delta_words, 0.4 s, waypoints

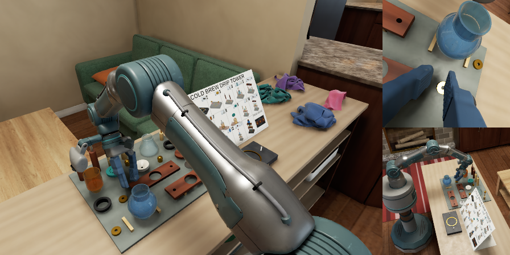R -218 625 587, 28 86 -43, -67 -15 -73, 24. Base. Camera 713, 0 56 83, 100 0 0

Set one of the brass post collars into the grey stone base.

R down 12 near 5 ccw 36 tipright 1 open 11 B500500500
